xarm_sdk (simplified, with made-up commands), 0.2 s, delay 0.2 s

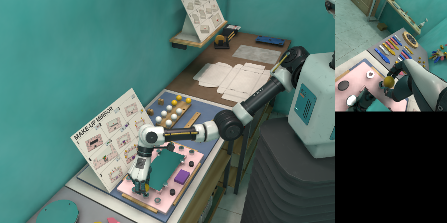R 601 -81 99, 0 0 -100, 46 89 0, 29, tips 15 24 124, 24 67 125, 6 67 125, -10 43 56, -22 41 51. Base. Camera 574 660 1024, -8 -80 -60, -99 13 -3
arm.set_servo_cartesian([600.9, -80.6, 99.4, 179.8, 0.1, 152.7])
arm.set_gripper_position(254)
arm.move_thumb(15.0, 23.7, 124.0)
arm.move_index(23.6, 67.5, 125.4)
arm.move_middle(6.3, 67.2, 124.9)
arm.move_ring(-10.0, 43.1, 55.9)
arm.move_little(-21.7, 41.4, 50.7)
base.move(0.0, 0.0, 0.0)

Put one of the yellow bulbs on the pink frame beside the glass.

arm.set_servo_cartesian([599.7, -81.6, 98.1, 179.7, 0.2, 152.7])
arm.set_gripper_position(122)
arm.move_thumb(16.0, 37.0, 121.0)
arm.move_index(22.6, 60.4, 123.6)
arm.move_middle(6.1, 62.1, 123.2)
arm.move_ring(-10.2, 42.5, 56.2)
arm.move_little(-21.1, 41.0, 51.0)
base.move(0.0, -0.1, 0.0)
